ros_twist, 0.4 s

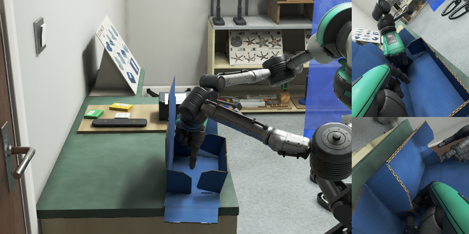R 548 -87 28, 45 -5 -89, 11 99 0, 0, tips 16 35 106, 20 49 107, 7 46 59, -10 43 56, -22 42 51. L 534 106 96, 11 -9 -99, 8 99 -8, 51, tips 15 -1 125, 15 -92 125, 6 -44 74, -10 -41 66, -22 -39 59. Base. Camera 591 1396 682, -1 -94 -35, -100 1 -1

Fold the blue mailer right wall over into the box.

right_twist: {linear: {x: 0.001, y: 0.004, z: 0.019}, angular: {x: 0.00, y: -0.03, z: 0.00}}
right_gripper: {position: 0.000}
right_thumb: {thumb_x: 0.000, thumb_y: 0.000, thumb_z: 0.000}
right_index: {index_x: 0.000, index_y: 0.000, index_z: 0.000}
right_middle: {middle_x: 0.000, middle_y: 0.000, middle_z: 0.000}
right_ring: {ring_x: 0.000, ring_y: 0.000, ring_z: 0.000}
right_little: {little_x: 0.000, little_y: 0.000, little_z: 0.000}
left_twist: {linear: {x: 0.001, y: 0.000, z: 0.003}, angular: {x: 0.00, y: 0.00, z: 0.00}}
left_gripper: {position: 0.052}
left_thumb: {thumb_x: 0.000, thumb_y: 0.000, thumb_z: 0.000}
left_index: {index_x: 0.000, index_y: 0.000, index_z: 0.000}
left_middle: {middle_x: 0.000, middle_y: 0.000, middle_z: 0.000}
left_ring: {ring_x: 0.000, ring_y: 0.000, ring_z: 0.000}
left_little: {little_x: 0.000, little_y: 0.000, little_z: 0.000}
cmd_vel: {linear: {x: 0.000, y: 0.000}, angular: {z: 0.000}}
